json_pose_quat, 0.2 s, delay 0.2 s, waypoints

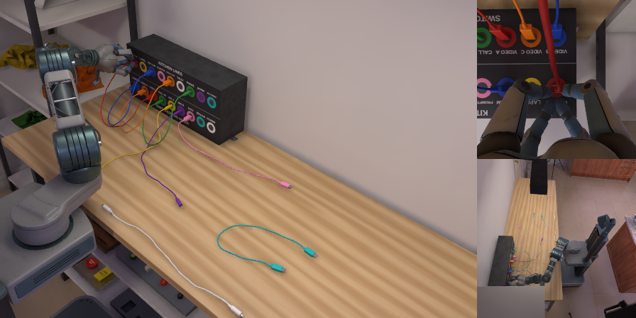R 723 412 187, 94 -3 -33, 26 69 67, 10, tips 0 -22 155, 24 0 157, 0 7 150, -9 0 151. Base. Camera -324 -940 1026, 63 48 -62, 64 -77 5
{"arm": {"position": [0.723, 0.412, 0.187], "rotation": [0.536, 0.329, 0.748, 0.214], "gripper": 0.010, "thumb": [0.000, -0.022, 0.155], "index": [0.024, 0.000, 0.157], "middle": [0.000, 0.007, 0.150], "ring": [-0.009, 0.000, 0.151]}, "base": [0.000, 0.000, 0.000]}

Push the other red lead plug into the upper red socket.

{"arm": {"position": [0.725, 0.413, 0.187], "rotation": [0.533, 0.331, 0.748, 0.214], "gripper": 0.017, "thumb": [0.000, -0.026, 0.156], "index": [0.029, 0.000, 0.157], "middle": [0.000, 0.011, 0.151], "ring": [-0.014, 0.000, 0.152]}}
